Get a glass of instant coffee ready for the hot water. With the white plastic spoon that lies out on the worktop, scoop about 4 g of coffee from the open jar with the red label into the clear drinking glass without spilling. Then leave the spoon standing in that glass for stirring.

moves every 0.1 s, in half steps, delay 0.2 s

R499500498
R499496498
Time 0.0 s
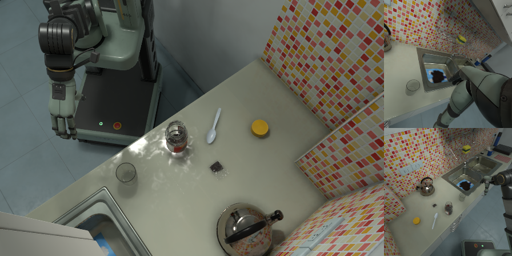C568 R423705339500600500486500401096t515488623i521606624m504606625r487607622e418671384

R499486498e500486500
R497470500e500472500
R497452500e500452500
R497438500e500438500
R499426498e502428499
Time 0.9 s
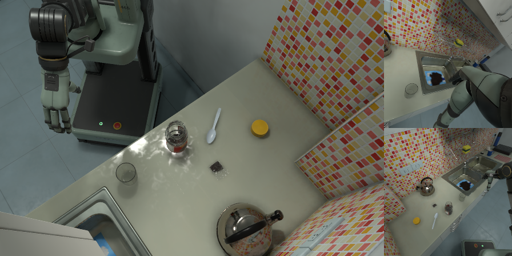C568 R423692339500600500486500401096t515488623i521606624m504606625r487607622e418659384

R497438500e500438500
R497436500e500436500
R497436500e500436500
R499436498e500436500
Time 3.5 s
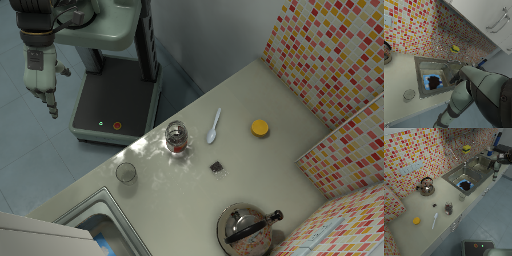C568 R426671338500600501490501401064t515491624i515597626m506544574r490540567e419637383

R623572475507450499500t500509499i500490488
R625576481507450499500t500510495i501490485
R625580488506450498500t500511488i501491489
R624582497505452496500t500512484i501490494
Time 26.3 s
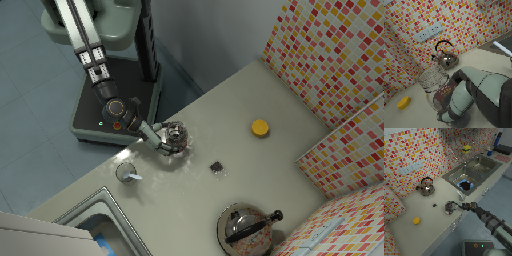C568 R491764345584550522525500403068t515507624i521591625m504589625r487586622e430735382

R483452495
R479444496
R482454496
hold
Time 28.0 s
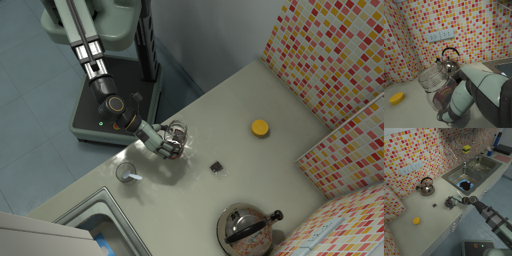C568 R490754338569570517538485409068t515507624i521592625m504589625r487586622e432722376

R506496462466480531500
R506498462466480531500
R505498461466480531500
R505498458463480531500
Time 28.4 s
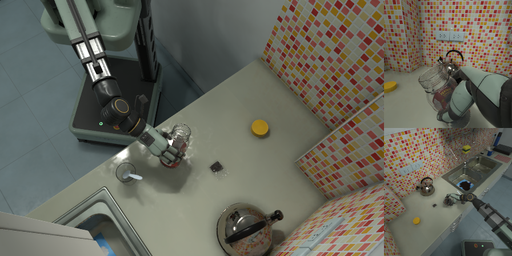C568 R490754332555583509550476417068t515507624i521592625m504589625r487586622e436718372

R505500458465480533500
R504502456465480533500
R504504456465480533500
R504504456466480531500
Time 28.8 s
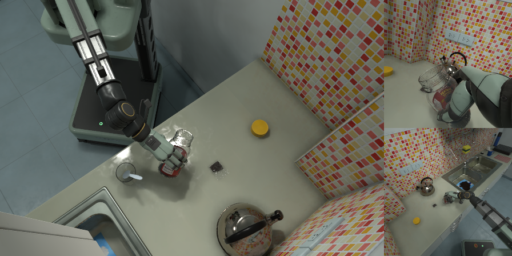C568 R491755325538593496564471429068t515507624i521592625m504589625r487586622e441715366

R504506456466478531500
R506506455466478531500
R504506454465478533500
R504508454467480533500
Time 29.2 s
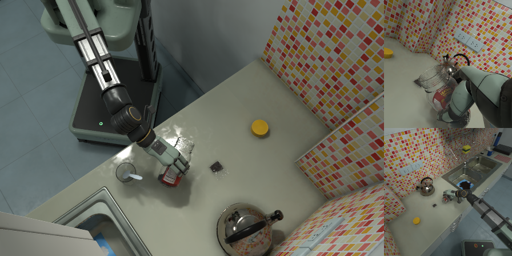C568 R491757318523596482577471443068t515507624i521592625m504589625r487586622e446715361

R504508454467480533500
R506510452467478533500t501539492i499474498m501489498r501494499
R506510452467478533500
R507512451467478533500
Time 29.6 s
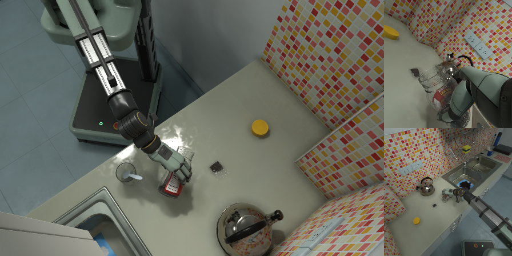C568 R492758310509594467587477456068t516507624i521592625m504589625r487586622e450715357

R509512453467478533500
R509514453467478533500
R507516454469480532500
R506522459477482528500
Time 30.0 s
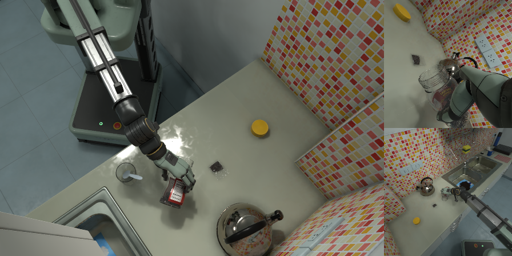C568 R493761302497588452595487471068t515506624i521591625m504588625r488586621e455717353

R504530466487484523500
R504538476500490513500
R500542484511494504500
R498542491516498500500
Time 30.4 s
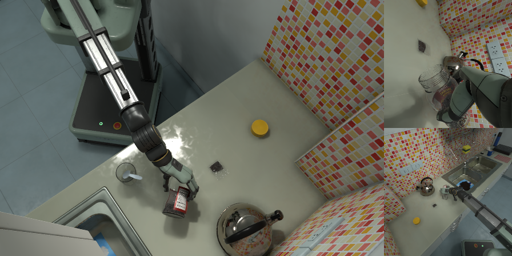C568 R494764295490580441598498481068t515506624i521591625m504588625r488586621e459720348

R496540495516498498500
R498534497512500499500
R497528500509500498500
R498518501
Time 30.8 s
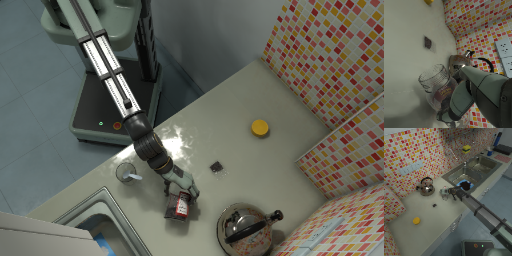C568 R494772294491584447599500483068t515506624i521591625m504588625r488586621e459724344

R498508501
hold
hold
R497502500t500529497i500483500m501493500r500495500
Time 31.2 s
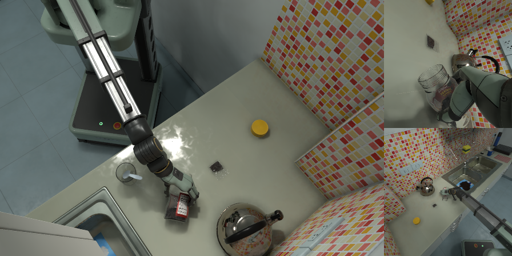C568 R494774294491586449598500483068t515506624i520591625m504588625r488586621e459726343

Rt500508500i500495500m500498500r500499500
Rt500499500i500501500m500501500r500501500
hold
Rm500501500r500501500
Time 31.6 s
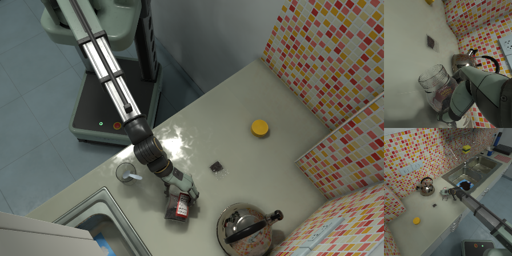C568 R494774294491586449598500483069t515506624i520592625m504589625r487586621e459726343

Rt501500500i500500501r500501500
Rt501497500i500503500m500503500r500503500
Rt501492500i500506500m500507500r500508500
Rt500490500i501508500m500511500r500510500
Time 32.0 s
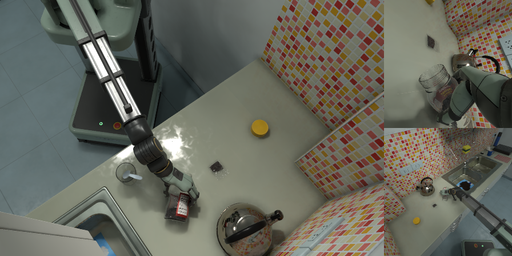C568 R494775294491586449599500483074t515504624i520595625m504591625r487589621e459726343

Rt500490500i501510499m500511500r500510500
Rt500492499m500509500r500508500
Rt500494499i500503499r500506500
Rr500506500
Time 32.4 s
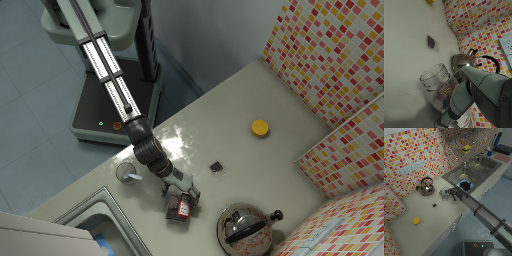C568 R494775294491586449599500483096t515492624i521606624m504603625r487599621e459726343

hold
Rr500503500
Ri500499500
R498494501
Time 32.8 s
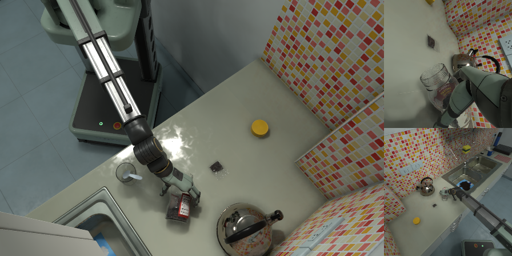C568 R494775294491586449599500483096t515488623i521608623m504606625r487607621e459726343

R500480510i500499501
R503462520
R504448528
R503440530
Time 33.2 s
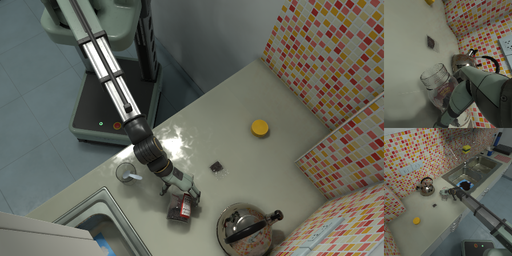C568 R494773295491586449599500483096t515488623i521607624m504606625r487607621e459725344

R502434529
R503428526
R502418522
R501420517
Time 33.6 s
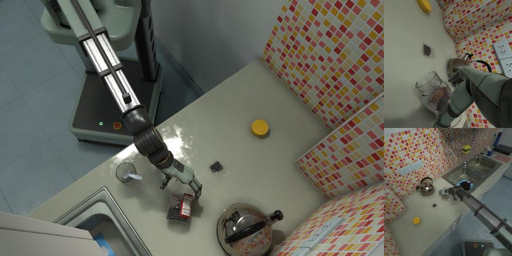C568 R495765299491586449598500483096t515488623i521605625m504606625r487607621e459719347

R500438510
hold
hold
hold
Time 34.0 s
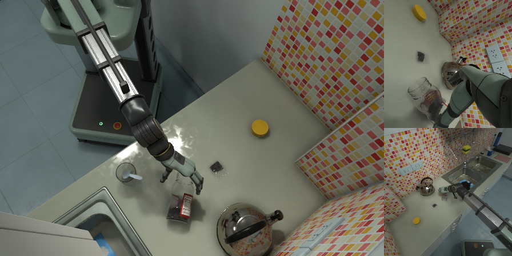C568 R496753302491586449599500483096t515488623i521605625m504606625r487607621e460708351

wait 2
Rm500499500
Ri498501499m500481499r500490502
Ri496501499m501455485r500462496
Ri495502499m502444462r502437470
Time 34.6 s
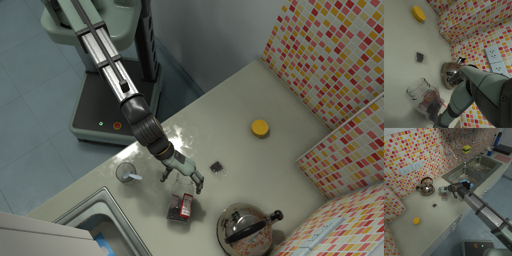C568 R496753302491586449599500483096t515488623i521605625m504606625r487607621e460708351

Rm502458456r503447450
Rm502481467r503472450
Rm501495486
Rm500498493
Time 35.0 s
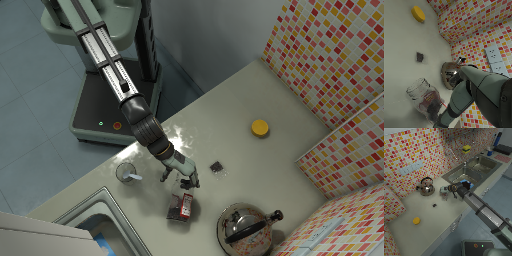C568 R496753302491586449599500483074t515488623i516604624m505548592r489546595e460708351

Ri499499500m500500495r500500497
R493494498508502504500t500503501i499496501
R485490494520506510500t500507502i499493502
R476484488531510517500t500510501i500491501
